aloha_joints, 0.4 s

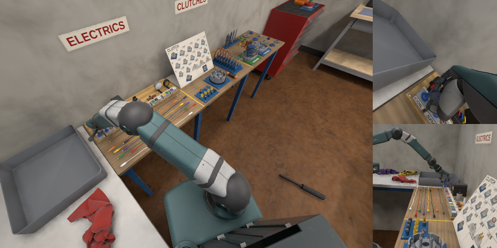R joints -42 60 71 4 0, 606 506 911, 10 9 -99, 74 66 14, 0, tips 18 35 106, 19 57 108, 6 44 72. Torso joints 687. Base. Camera 9 151 1629, 56 -18 -81, -30 -95 0
[-0.726, 1.047, 1.242, 0.070, -0.005, 0.00, 0.018, 0.035, 0.106, 0.019, 0.057, 0.108, 0.006, 0.044, 0.072, 0.687, 0.000, 0.000, 0.000]

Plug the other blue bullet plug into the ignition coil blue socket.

[-0.726, 1.050, 1.241, 0.068, -0.005, 0.00, 0.022, 0.063, 0.085, 0.026, 0.030, 0.086, 0.006, 0.044, 0.067, 0.686, 0.000, 0.000, 0.000]
